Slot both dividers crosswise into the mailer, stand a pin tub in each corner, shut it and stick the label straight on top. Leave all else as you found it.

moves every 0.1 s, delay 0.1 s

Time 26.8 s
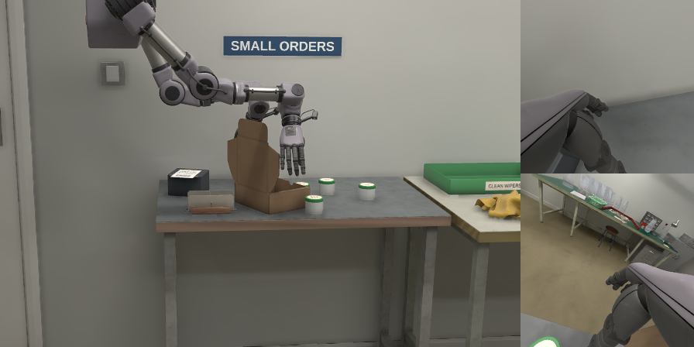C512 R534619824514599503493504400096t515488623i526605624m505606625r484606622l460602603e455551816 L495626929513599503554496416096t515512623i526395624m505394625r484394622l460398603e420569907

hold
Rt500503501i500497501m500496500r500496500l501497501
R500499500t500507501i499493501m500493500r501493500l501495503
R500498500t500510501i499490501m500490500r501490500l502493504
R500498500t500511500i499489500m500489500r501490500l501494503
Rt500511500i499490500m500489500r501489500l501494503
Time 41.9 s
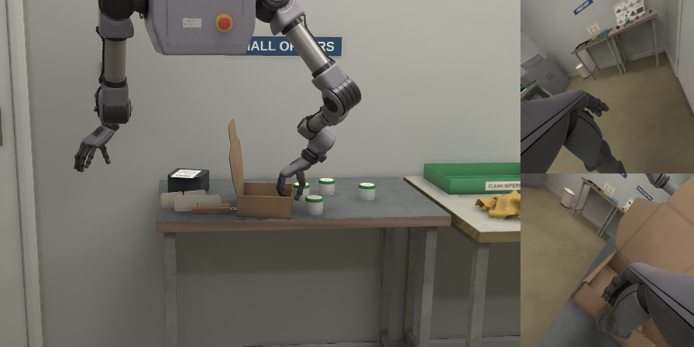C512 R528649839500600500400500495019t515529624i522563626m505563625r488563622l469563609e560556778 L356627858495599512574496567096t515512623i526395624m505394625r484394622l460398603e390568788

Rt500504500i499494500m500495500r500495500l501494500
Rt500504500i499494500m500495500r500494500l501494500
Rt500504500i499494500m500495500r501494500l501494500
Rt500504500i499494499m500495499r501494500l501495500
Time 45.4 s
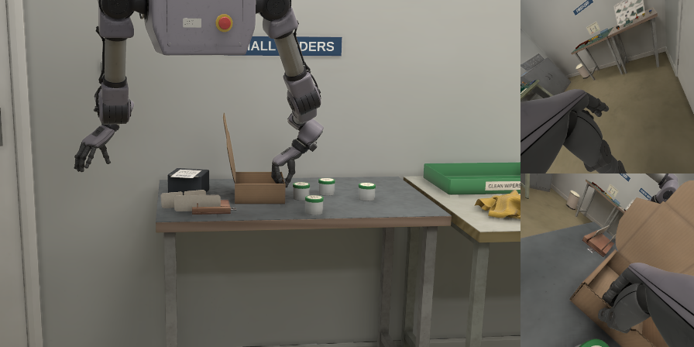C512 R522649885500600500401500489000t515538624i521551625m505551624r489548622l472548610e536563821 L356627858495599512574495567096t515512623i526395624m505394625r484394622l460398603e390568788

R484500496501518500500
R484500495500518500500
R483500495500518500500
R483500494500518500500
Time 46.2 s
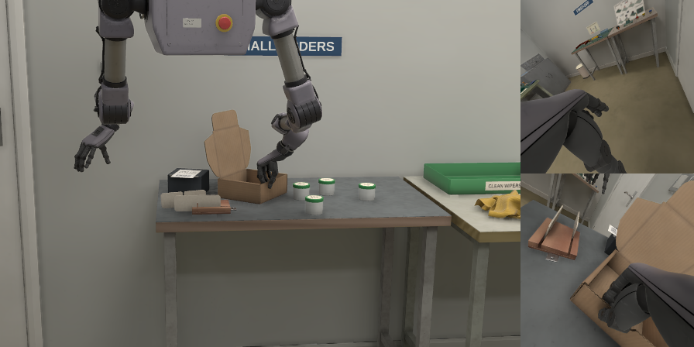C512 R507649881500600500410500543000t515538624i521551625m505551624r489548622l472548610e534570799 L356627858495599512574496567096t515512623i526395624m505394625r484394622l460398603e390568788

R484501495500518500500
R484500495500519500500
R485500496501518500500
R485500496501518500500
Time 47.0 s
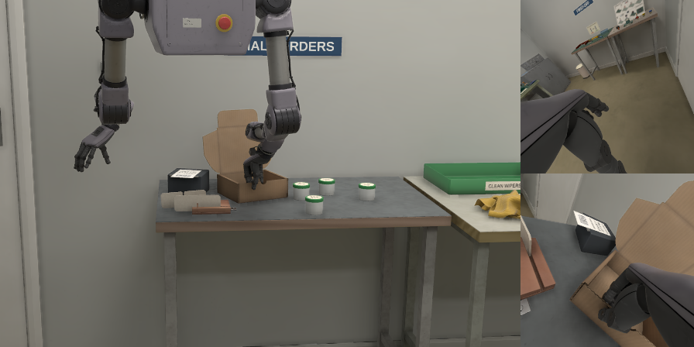C512 R494649877500600500446500584000t515538624i521551625m505550624r489548622l472548610e517574782 L356626858495599512574496567096t515512623i526395624m505394625r484394622l460398603e390568788

R489501499500517500500
R491500500500516500500
R494500500500512500500
R496500501501507500500
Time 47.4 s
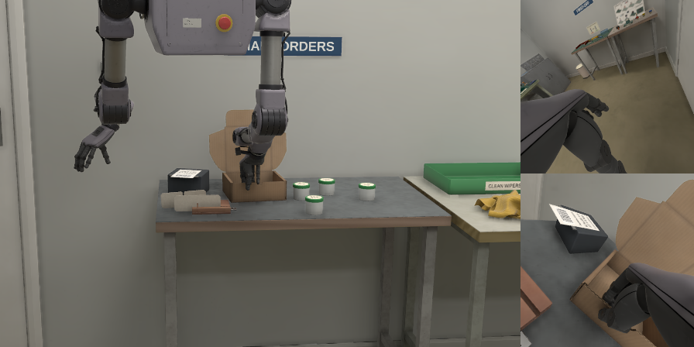C512 R489649877500600500470500595000t515538624i521551625m505550624r489548622l472548610e507574779 L356627858495599512574496567096t515512623i526395624m505394625r484394622l460398603e390568788

R498499501
R499499500500501500500
R500500500
hold
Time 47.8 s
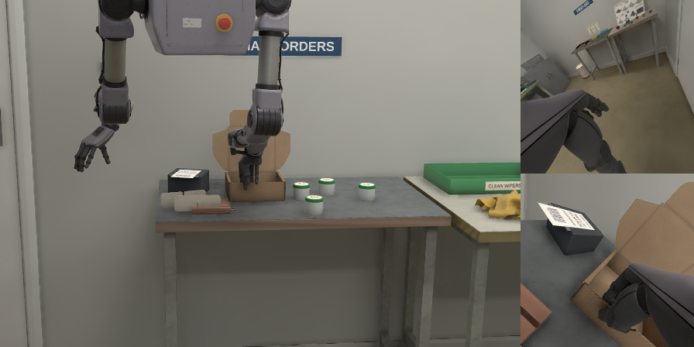C512 R488649877500600500476500597000t515538624i521551625m505550624r489548622l472548610e504574778 L356627858495599512574496567096t515512623i526395624m505394625r484394622l460398603e390568788

Rt502515494i499490496m500497498r500497499
Rt501505499i500497499m500499500r500499500
Rt500499500i500501500m500501500r500501500
Rl500501500
Ri500501500m500501500r500501500l500502500
Rt500500499i500501500m500501500r500501500
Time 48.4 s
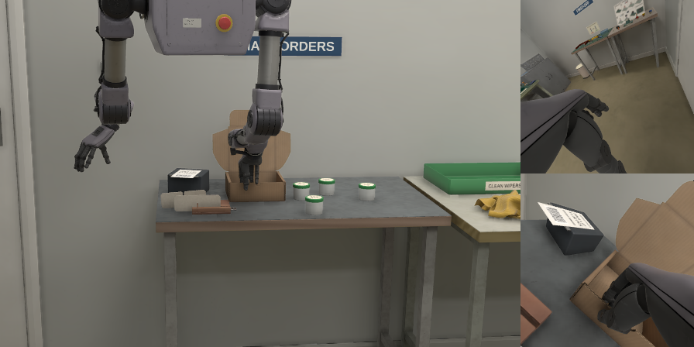C512 R488649877500600500476500597002t515536624i521553626m505552624r489549622l472549610e504574778 L356627858495599512574496567096t515512623i526395624m505394625r484394622l460398603e390568788

Rt500498500i500503500m500503500r500503500l499504500
Rt500493500i501509499m500509500r499508500l498508500
Rt500489501i501512500m500513501r499517501l498511500
Rt500492500m500511501r499513500l497514500
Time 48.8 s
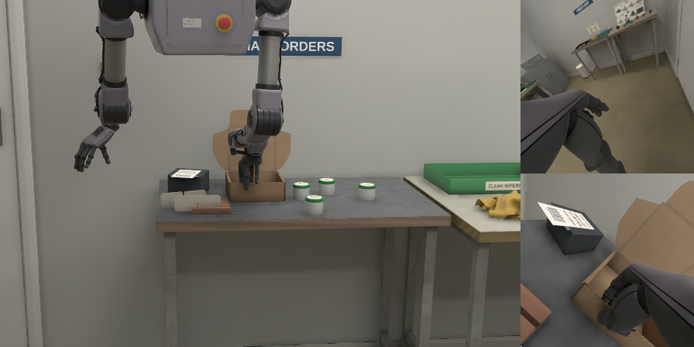C512 R488649877500600500476500597011t515532624i521558625m505557624r489554622l470555609e504574778 L356627858495599512574496567096t515512623i526395624m505394625r484394622l460398603e390568788

Rt500496500r499509499l498509500
Rt500501500i500502500l499507500
R500499500m500501500
R500495500r500501500
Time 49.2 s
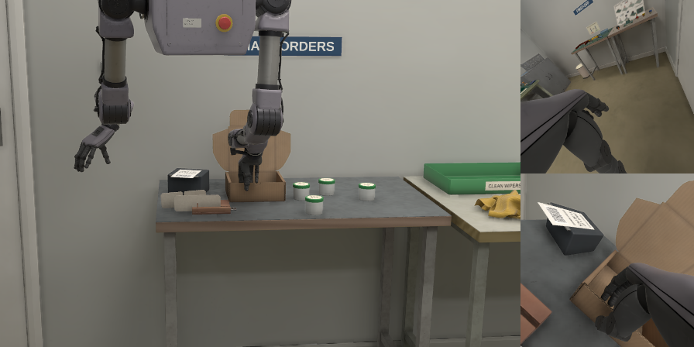C512 R488649877500600500476500597025t515527624i522566625m505566625r488566621l468566610e504574778 L356627858495599512574496567096t515512623i526395624m505394625r484394622l460398603e390568788

R500489499
R500480499
R501472499500501500500
R506475496499503499500
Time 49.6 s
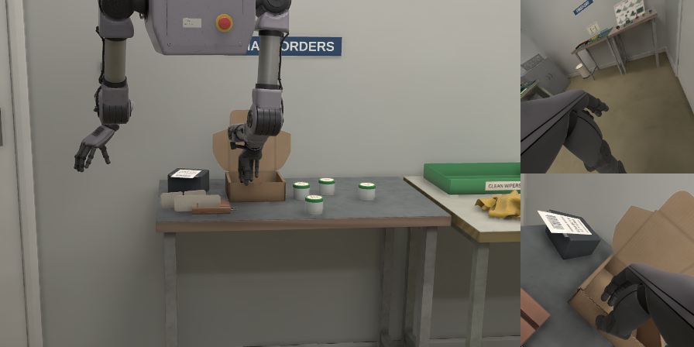C512 R488642877500600500476500597024t515527624i522566625m505566625r487567621l468567610e504574776 L356627858495599512574495567096t515512623i526395624m505394625r484394622l460398603e390568788

R511482490499506499500
R518493483499510500500
R523501477500513500500
R525502476500514500500
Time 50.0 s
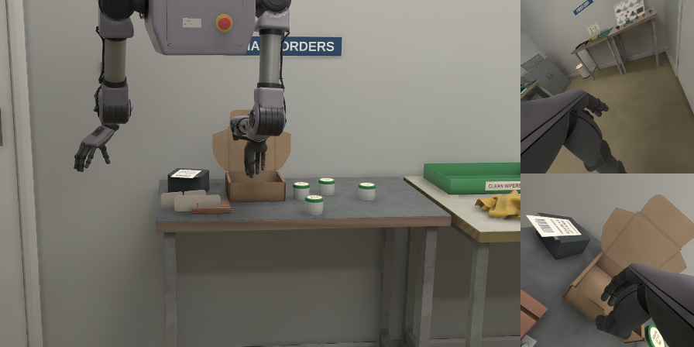C512 R494636871500600499488501599024t515527624i522566625m505566625r487567621l468567610e506573770 L356626858495599512574495567096t515512623i526395624m505394625r484394622l460398603e390568788

R522500478500513500500
R516499484501510500500
R509498490501506500500
R504499496
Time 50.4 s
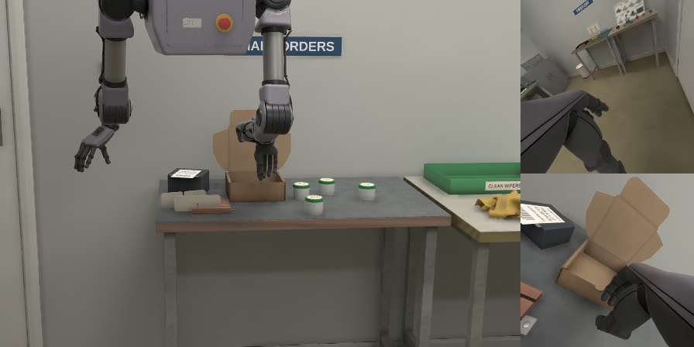C512 R503636863500600500505500600024t515527624i522566625m505566625r487567621l468567610e511570760 L356627858495599512574495567096t515512623i526395624m505394625r484394622l460398603e390568788

hold
R500500500
hold
B499501501
B496507510
R500500499500501500500 B489519526
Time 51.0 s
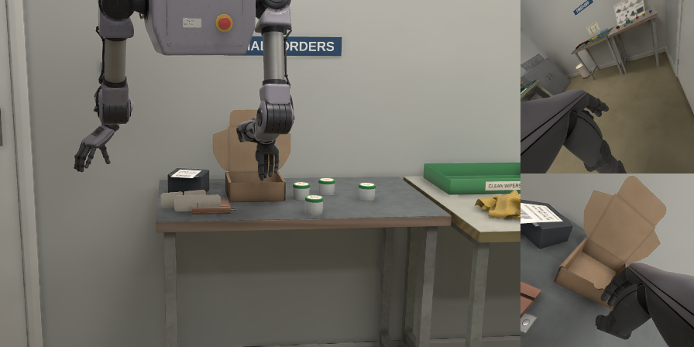C512 R503636862500600500506500600024t515527624i522566625m505566625r487567621l468567610e511570759 L356626858495599512574495567096t515512623i526395624m505394625r484394622l460398603e390568788

B481532543
B476541555
B473544561
B473544560
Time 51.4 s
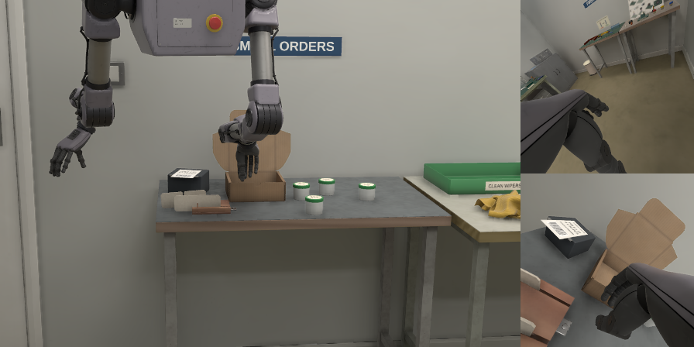C512 R481636856500600500495500600024t515527624i522566625m505566625r487567621l468567610e502570755 L336627835494599511566496575096t515512623i526395624m505394625r484394622l460398603e378568769

B477538552
B483528539
B491515522
hold
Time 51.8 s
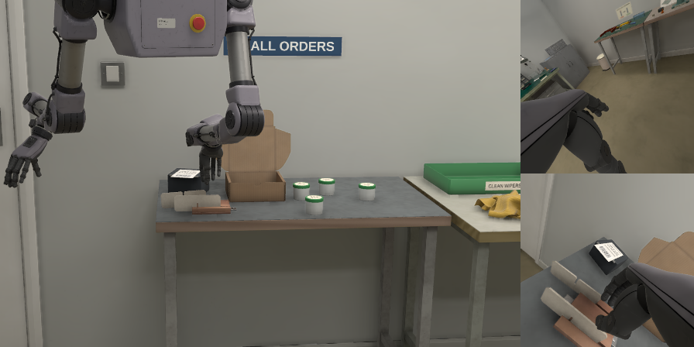C512 R453636843500600500480500598024t515527624i522566625m505566625r487567621l468567610e489570747 L313626799492599510553495585096t515512623i526395624m505394625r484394622l460398603e365568742

hold
hold
hold
hold
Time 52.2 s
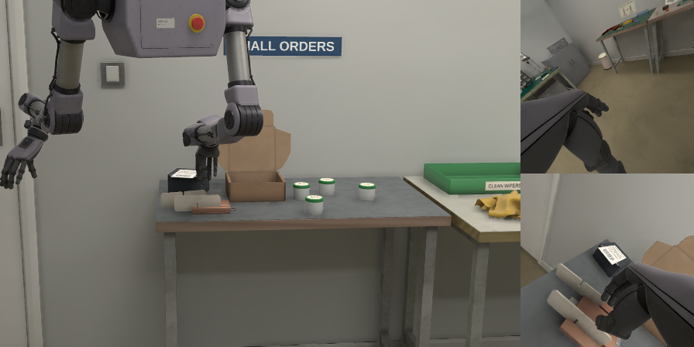C512 R452636843500600500478500598024t515527624i522566625m505566625r487567621l468567610e489570747 L312627798492599510552495585096t515512623i526395624m505394625r484394622l460398603e365568740

hold
R500504499
R500509497500499500500
R500515496
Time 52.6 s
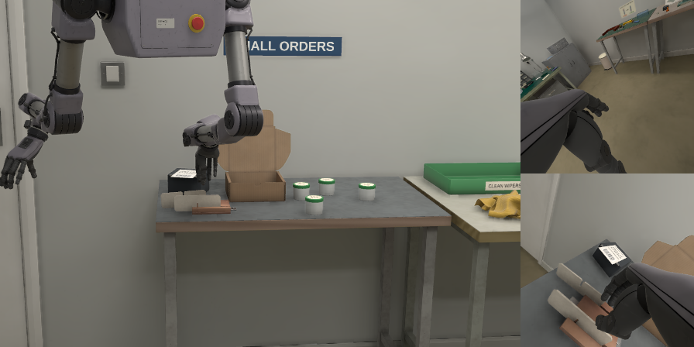C512 R452636843500600500478500598024t515527624i522566625m505566625r487567621l468567610e489570747 L312627798492599510552496585096t515512623i526395624m505394625r484394622l460398603e365568740

R500520495500499500500
R499521496
R499520498500499500500
R500516500
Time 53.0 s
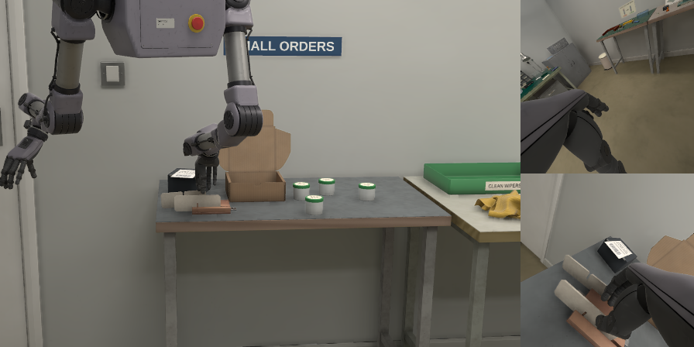C512 R452644841500600500477500597024t515527624i522566625m505566625r487567621l468567610e489570747 L312627797492599510552496585096t515512623i526395624m505394625r484394622l460398603e365568740

R501511500
R500505500
hold
hold
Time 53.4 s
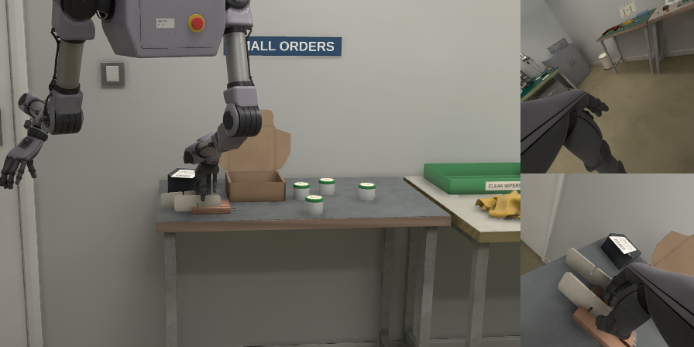C512 R452649841500600500476500597024t515527624i522566625m505566625r487567621l468567610e488571749 L312627797492599510552496585096t515512623i526395624m505394625r484394622l460398603e365568740

hold
Rt500504500i500496500m500496500r500497500l501496500
Rt500505500i500495500m500495500r500496500l501495500
Rt500505500i500495500m500495500r500496500l501495500
Rt500504500i499495500m500495500r500496500l501494500
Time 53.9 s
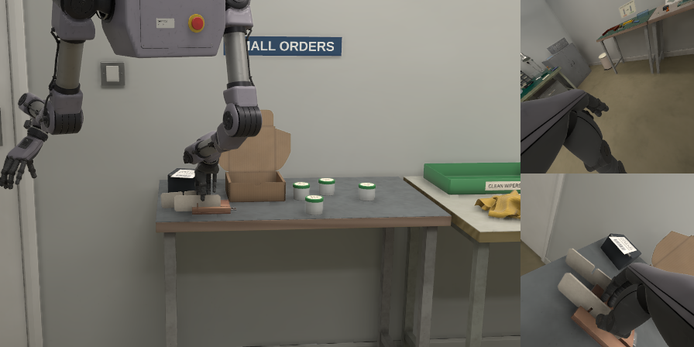C512 R452649841500600500476500597017t515531624i522563625m505562625r488564621l468564610e488571749 L312627797492599510552495585096t515512623i526395624m505394625r484394622l460398603e365568740

Rt500504500i499495500m500495500r500496500l501494500
Rt500504500i499494500m500495500r500496500l501494500
Rt500504500i499494500m500495500r500496500l501494500
Rt500504500i499494500m500495500r500496500l501495500
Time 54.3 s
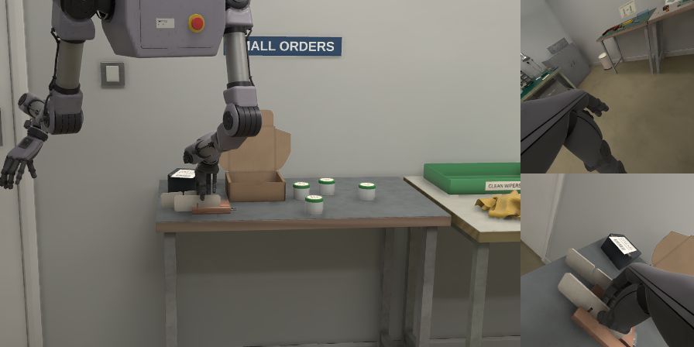C512 R452649841500600500476500597008t515535624i521557626m505557625r488560621l470558610e488571749 L312627797492599510552496585096t515512623i526395624m505394625r484394622l460398603e365568740

Rt500504500i500495500m500495500r500496500
Rt500501500i500498499m500499500r500495500l501497500
Rt501513495i499492496m500498498r501493500l501496500
Rt503526488i499486493m500495496r501493500
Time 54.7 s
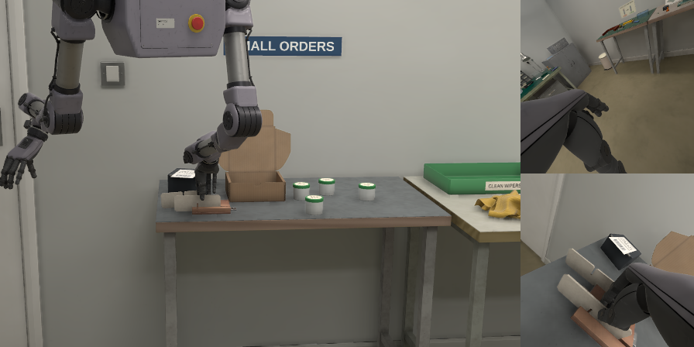C512 R452649841500600500476500597001t515537625i521553626m505553626r489554622l471552610e488571749 L312627797492599510552495585096t515512623i526395624m505394625r484394622l460398603e365568740

Rt505534482i498481491m500492495
Rt504531484r500495498
Ri498479490m500491496r501493497
hold
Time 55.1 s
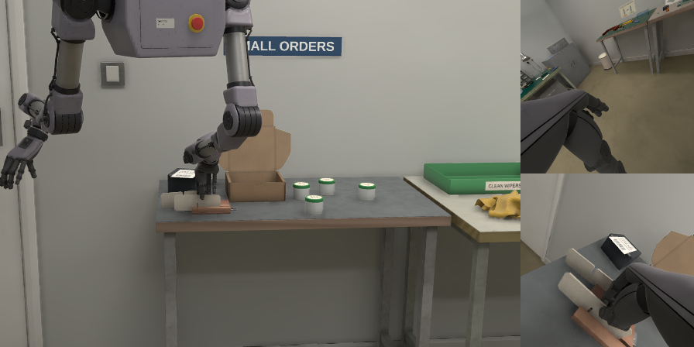C512 R452649841500600500476500597000t515541623i521554626m505552624r489551622l471549610e488571749 L312627797492599510552496585096t515512623i526395624m505394625r484394622l460398603e365568740

hold
Rm500492496
R500497500
R500491500
